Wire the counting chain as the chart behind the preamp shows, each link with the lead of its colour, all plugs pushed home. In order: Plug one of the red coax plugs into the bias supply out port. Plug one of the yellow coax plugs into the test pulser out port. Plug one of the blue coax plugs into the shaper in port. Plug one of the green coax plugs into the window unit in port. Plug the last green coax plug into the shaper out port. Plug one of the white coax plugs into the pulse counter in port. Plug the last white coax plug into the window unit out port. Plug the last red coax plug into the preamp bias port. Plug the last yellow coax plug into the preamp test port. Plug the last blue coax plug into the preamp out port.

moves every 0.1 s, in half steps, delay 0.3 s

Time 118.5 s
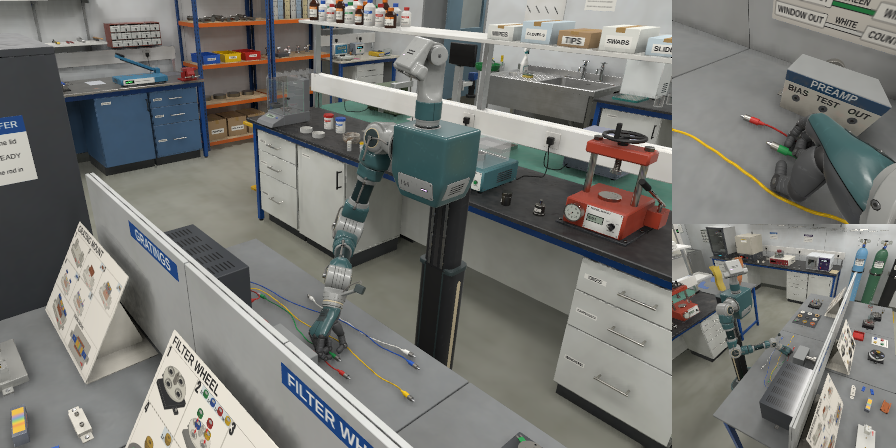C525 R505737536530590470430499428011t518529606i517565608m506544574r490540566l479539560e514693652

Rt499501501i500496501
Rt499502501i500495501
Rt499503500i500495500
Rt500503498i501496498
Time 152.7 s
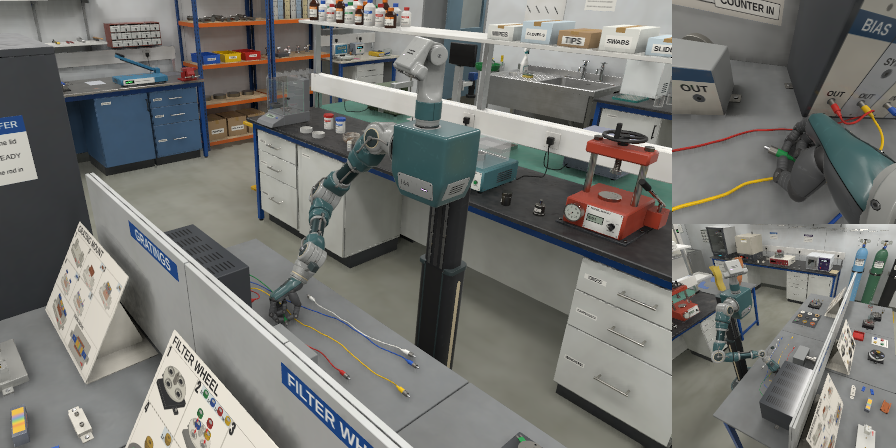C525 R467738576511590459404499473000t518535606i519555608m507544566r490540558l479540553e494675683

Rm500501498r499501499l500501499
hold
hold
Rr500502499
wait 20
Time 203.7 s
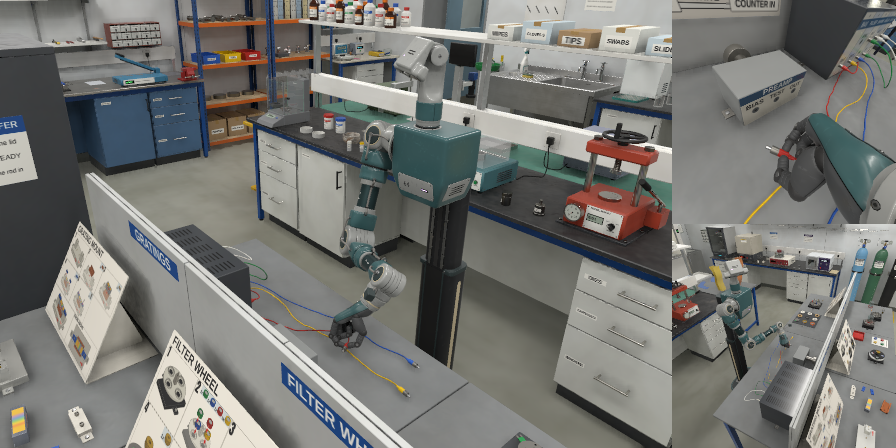C525 R512725530496591460409513539000t518536605i519556607m507545562r490544555l478542551e520690621

R473514486499538496500e478468457
R472506482499520498500e476472465
R483500487e484482481
R495498497t503519488i504482487l501500500
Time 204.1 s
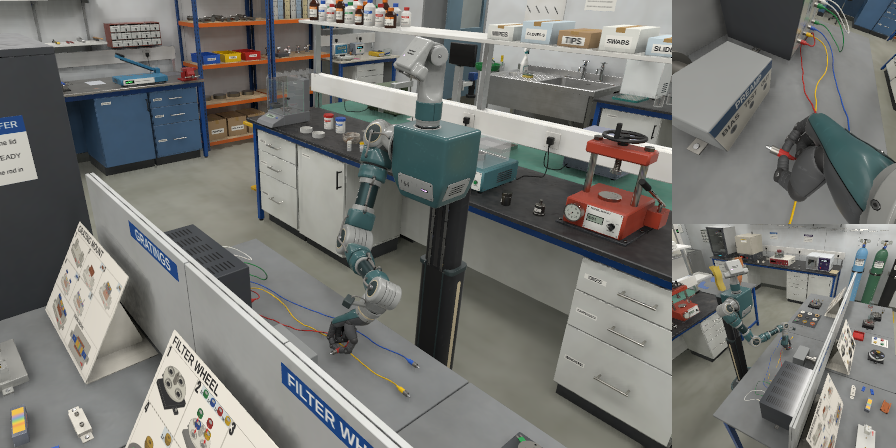C525 R507729530483591463436518575000t518536605i519556607m507545562r490544555l478542551e518684610

Rt502515492i503486491m500500499r499500499l500501499
Rt501510495i502490494
hold
R499500498502500499500l501499500
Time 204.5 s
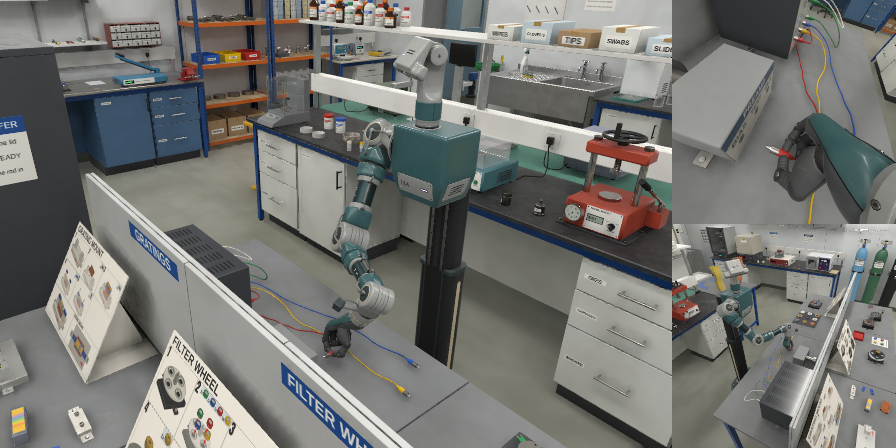C525 R503729527482591464441519578000t518536606i519556607m507545562r490544555l478542551e515680605

R487500488503496497500e484484483
R475498479506494493500e469472475
R469498477506494491500t502512493i502489493m500500501r500500501e466466472
R473496478505494491500l500500501e472468474
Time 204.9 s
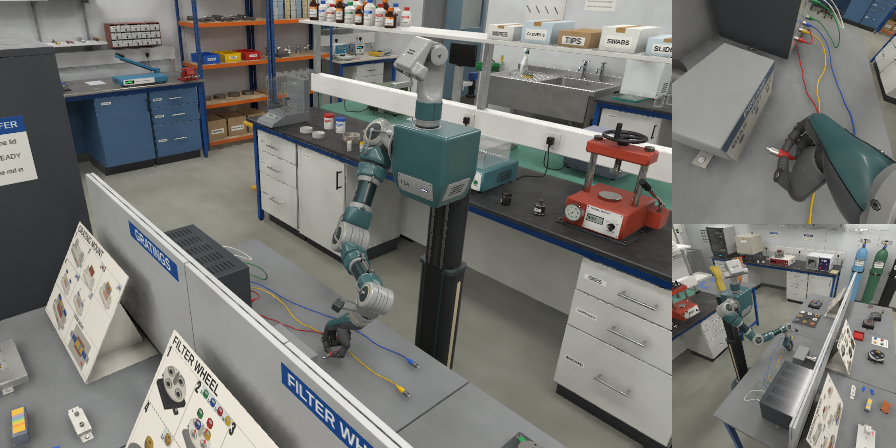C525 R503730527482592464441519578000t518535606i519556608m507545561r489544555l477543550e515680605

R484496490t502511494i501490494e483480485
hold
R503500503l501500500
hold
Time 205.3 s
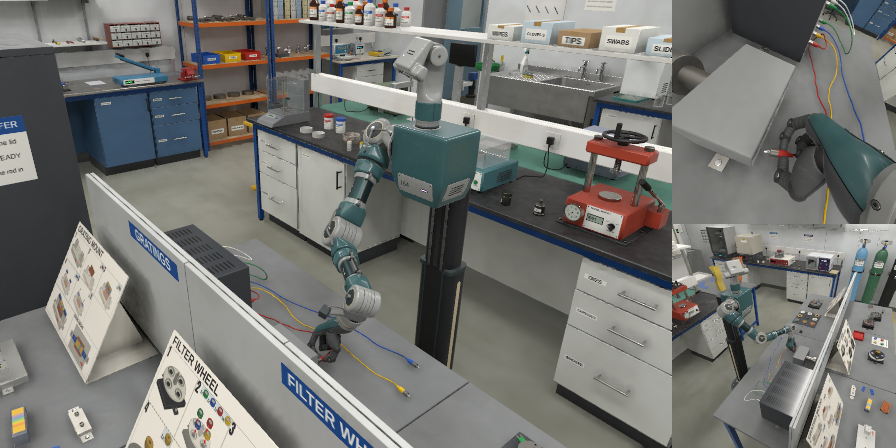C525 R496729522489594468438519576000t517535606i525555607m507545562r489543556l478542550e509674600

hold
hold
Re511504499
Re529516501
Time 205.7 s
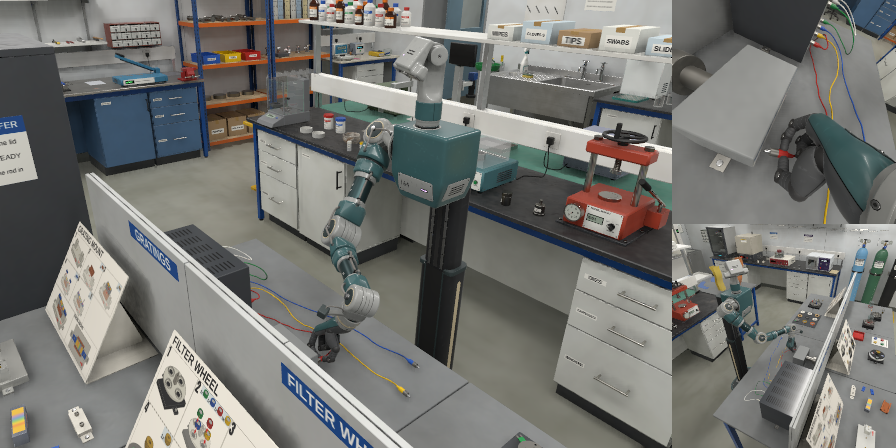C525 R496729522489594467438519576000t517535606i523555607m507545562r489544556l478542551e508673600

Rt504511494e541522503
Rt504512493i498489493e545522502
R501500502t504511494i498490494e546520500
R501502502502500501500e550516499
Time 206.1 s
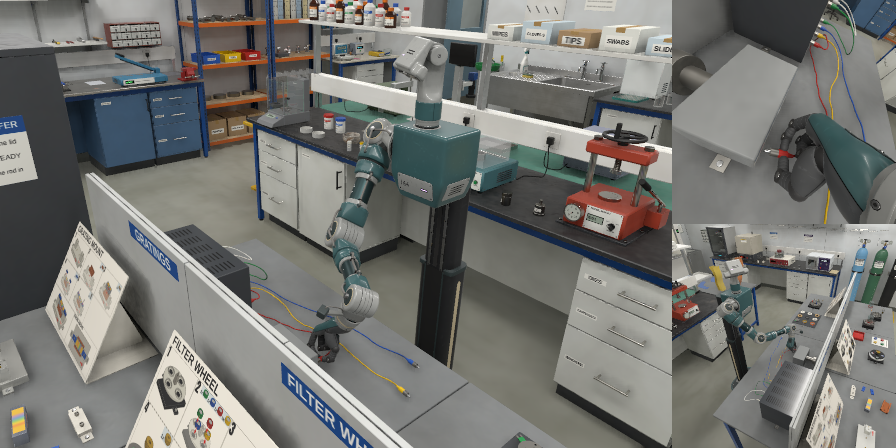C525 R496729522490594468438519576000t517535606i523555607m507545562r489544556l478542551e510675600

Re538510498
hold
R502498501i501491495
R502498501499500502500
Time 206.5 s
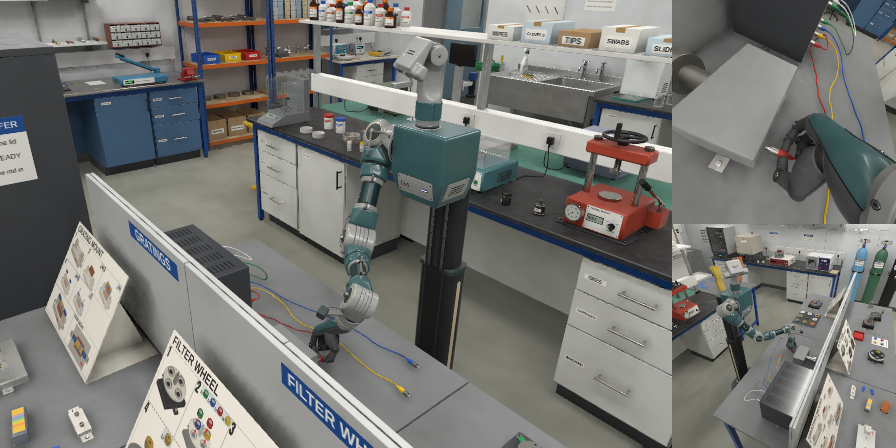C525 R496729522490594468438519576000t519535606i520556607m507545562r489544556l478542551e520679601

hold
hold
R510498509e494502507
R520498518498500501500e487508517
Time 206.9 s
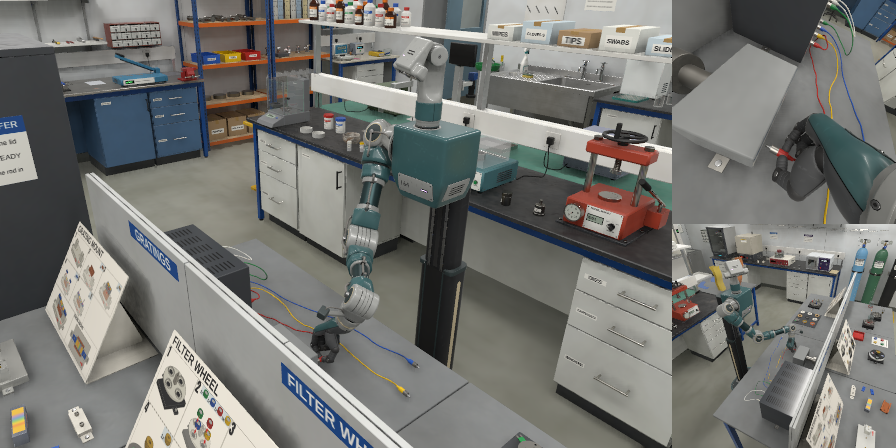C525 R496729522489594468438519576000t520535606i519556608m507545562r489544556l478542551e523680600

R525494523e484510521
R527486522500502506500e484506514
R533480525504506518500e490502506
R539480531506508531500t501512494e528510505
